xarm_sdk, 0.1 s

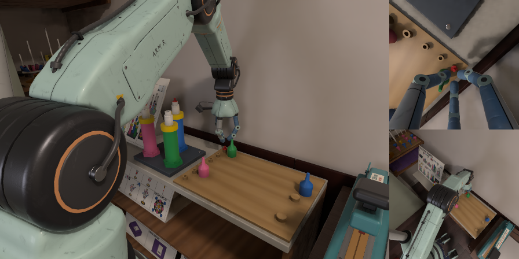R 518 318 70, 0 0 -100, 93 37 0, 15, tips 0 -16 147, 13 8 147, -14 8 147. Base. Camera -22 -268 448, 52 75 -40, 81 -59 -5
arm.set_servo_cartesian([517.7, 318.1, 70.5, -179.8, 0.0, 111.6])
arm.set_gripper_position(92)
arm.move_thumb(0.0, -15.7, 146.7)
arm.move_index(13.4, 7.9, 147.1)
arm.move_middle(-13.6, 8.2, 147.0)
base.move(0.0, 0.0, 0.0)

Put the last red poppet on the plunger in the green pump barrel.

arm.set_servo_cartesian([518.1, 317.2, 59.5, -179.8, -0.1, 112.1])
arm.set_gripper_position(91)
arm.move_thumb(0.0, -14.9, 146.8)
arm.move_index(14.1, 8.6, 147.1)
arm.move_middle(-13.8, 8.2, 147.0)
base.move(-0.1, -0.1, 0.0)
